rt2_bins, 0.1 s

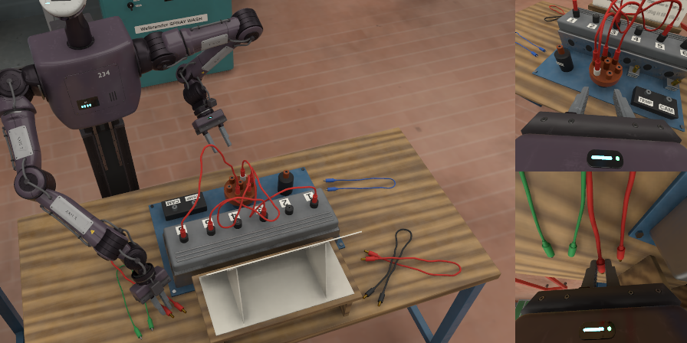R 694 -14 37, 48 20 -85, -38 92 0, 14. L 246 359 158, 79 14 -59, 19 -98 2, 46. Base. Camera 1523 -96 1590, -59 28 -76, 41 91 1

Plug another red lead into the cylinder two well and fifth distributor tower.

0 127 127 138 127 123 135 255 115 124 129 125 131 115 149 128 128 128
